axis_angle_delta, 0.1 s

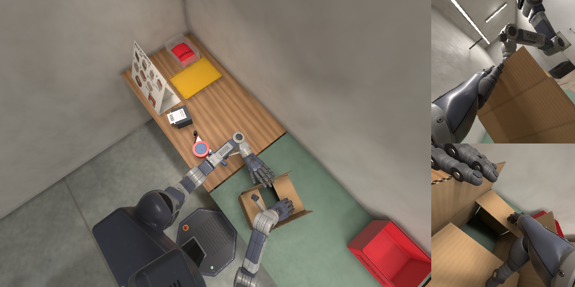R 460 -60 208, 0 0 -100, 98 -19 0, 96, tips 15 -31 112, 21 124 112, 4 125 113, -13 125 110, -29 120 89. L 491 90 225, -9 -76 -64, 9 63 -77, 30, tips 56 -104 74, 26 -144 96, 4 -153 102, -18 -145 97, -40 -122 85. Base. Camera 247 67 1266, 17 29 -94, 79 -61 -4

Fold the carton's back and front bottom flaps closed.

right position: 0.1 0.0 -0.8; rotation: -0.06 0.96 -0.27 0.3; thumb: -0.1 0.1 0.1; index: 0.0 0.0 0.0; middle: 0.0 -0.1 0.1; ring: 0.0 0.0 0.0; little: 0.0 0.0 0.0
left position: -0.1 -0.7 -0.5; rotation: 0.94 -0.12 -0.32 3.1; gripper: 2.8; thumb: -0.1 0.0 -0.1; index: 0.1 0.0 -0.1; middle: 0.0 0.0 0.0; ring: 0.0 0.1 0.0
base: 0.0 0.0 0.0
